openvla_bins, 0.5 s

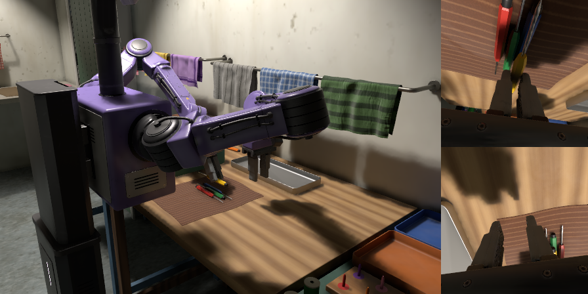R 115 83 1144, 1 95 32, -79 21 -58, 34. L -13 96 1217, 35 93 -11, 76 -21 61, 13. Base. Camera 536, -1 -95 -32

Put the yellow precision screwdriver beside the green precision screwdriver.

128 128 128 128 128 128 93 127 145 132 128 134 130 29 128 128 128
